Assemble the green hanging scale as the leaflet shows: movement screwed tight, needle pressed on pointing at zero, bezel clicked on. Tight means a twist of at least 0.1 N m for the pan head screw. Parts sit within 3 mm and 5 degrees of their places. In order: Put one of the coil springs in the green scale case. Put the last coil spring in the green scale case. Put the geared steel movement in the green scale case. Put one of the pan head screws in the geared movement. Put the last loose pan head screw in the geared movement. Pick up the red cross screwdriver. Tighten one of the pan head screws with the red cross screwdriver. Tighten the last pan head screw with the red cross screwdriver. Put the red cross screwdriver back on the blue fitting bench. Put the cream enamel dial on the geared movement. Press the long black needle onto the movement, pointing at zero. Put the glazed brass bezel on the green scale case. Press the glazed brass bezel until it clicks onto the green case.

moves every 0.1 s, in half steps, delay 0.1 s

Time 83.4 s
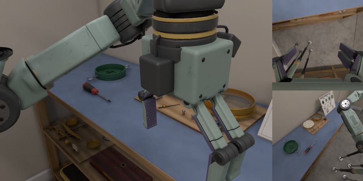C525 R513548311504600503555500416120e495517393

hold
B500502500
B500506500
B500513500
B499520500
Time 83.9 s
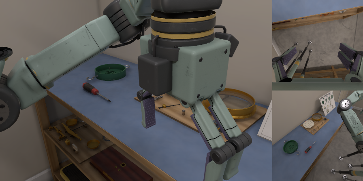C525 R512548312503600503555500416120e495517393

B499527499
B499532499
B499536499
B499540499
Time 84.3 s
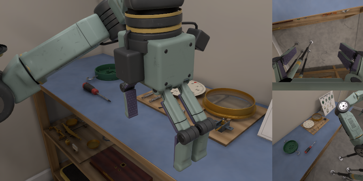C525 R505548320503600503555500416120e488517401

B499542499
B499543499
B499543500
B499542500
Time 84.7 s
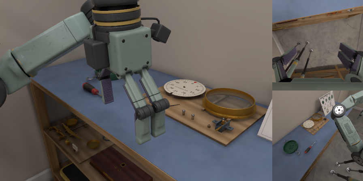C525 R493548333504600503555500416120e477517413

B499540499
B499537499
B499532499
B499527500
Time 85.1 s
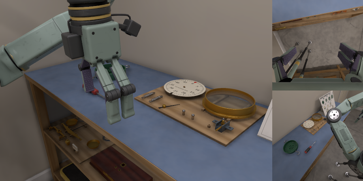C525 R483547345504600503554500416120e467517426

B500522499
B500516500
B500509500
hold
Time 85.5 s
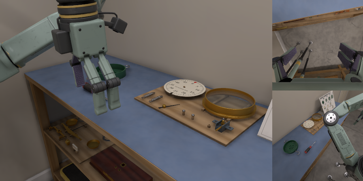C525 R477547351504600503554500416120e461517433

hold
hold
hold
hold
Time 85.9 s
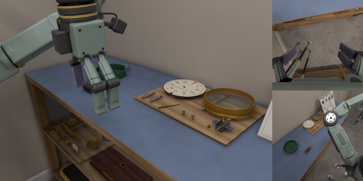C525 R477548351504600503554500416120e460517433

R504506517498500494460
R509512537497500485460
R518520569496502472460
R525528595494502461460
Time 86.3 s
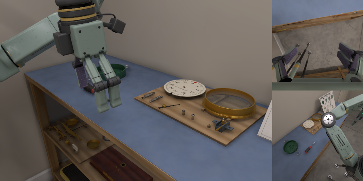C525 R479549356511599501554495416114e459517438

R528536615494502457460e435550632
R530536621494500457460e420560632
R531536623498498461460e396540626
R529536624502498466460e387536608
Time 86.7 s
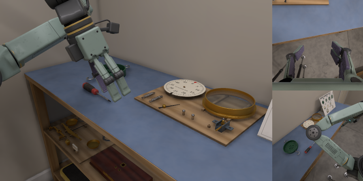C525 R484556379540592497549475416079e446526463

R529538626505496475460
R528538625508494483463
R528538622513492491500
R528538625517490496500
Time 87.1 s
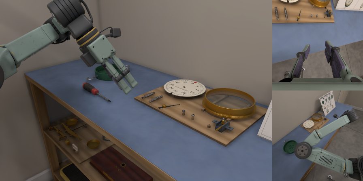C525 R490564405555584502547471417042e424535482

R528538625517488501500
R527538623518488503500
R525538624519488504500
R525538624519486504500
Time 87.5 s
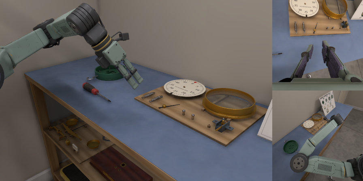C525 R496572430554583516553481417028e410542489

R527538628519486504500
R528538625518488503500
R525536617518488503500
R523534606517488504500
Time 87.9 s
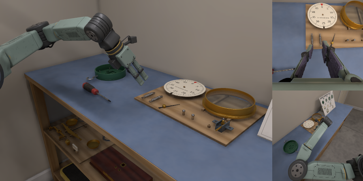C525 R501580456550581531560493421028e401544492

R519524581513492501500
R513516553508494502500
R505506523
R503500505
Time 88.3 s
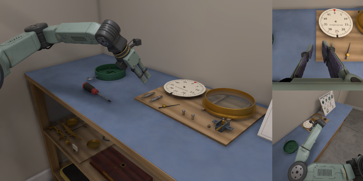C525 R504584471547579539565500424028e398545492

hold
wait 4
R502500499
hold
hold
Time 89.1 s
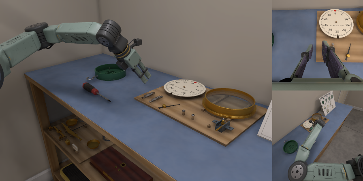C525 R505584471547579540565500424028e399545492

hold
R516502495500512500500
R536502486500524500500
R572504475498544501500
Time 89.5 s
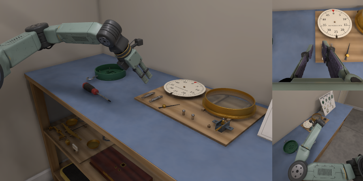C525 R507584470548579537561500421028e399545492

R595506467498560501500
R593506467499560498500
R571504474501546494500
R539500487501526494500
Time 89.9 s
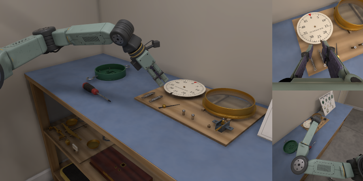C525 R524586464558580517528500404028e406549491

R516500495
hold
hold
hold
R496504498495496508491
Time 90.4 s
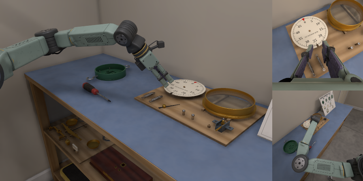C525 R527586463561578513521500402028e408550491

R492510495491492515500
R486518493481482526500
R479524490474472538500
R475528487474466545500
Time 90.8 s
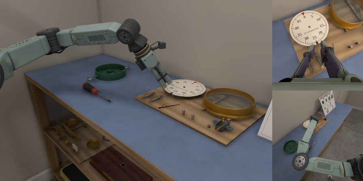C525 R526588462552585511528496404019e411549490

R474528486477464550500
R475530487480464551500
R477530486483464547500
R482532490489472535500
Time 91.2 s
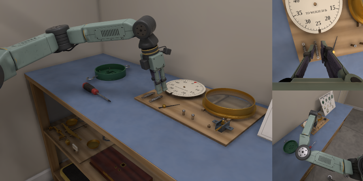C525 R521593460519598504552493415019e424546484

R488530493495482522500
R494528499498492511500
R499524498500498504487
hold
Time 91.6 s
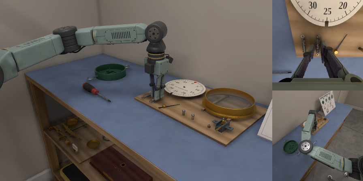C525 R518600458500600500565499424019e430547481

R500506500500500500500
hold
hold
hold
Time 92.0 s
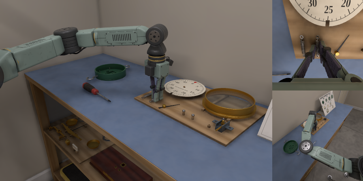C525 R518601458500600500565500424012e431548481

hold
hold
hold
R500478500
R498454504502500499500e497482499
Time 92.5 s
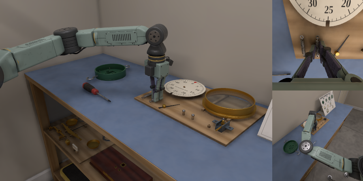C525 R518601458500600500565500424012e431548481

R486436523506500491500e473474513
R471440547514500484500e442472528
R453462578520500475500e407482543
R440484600524498468500
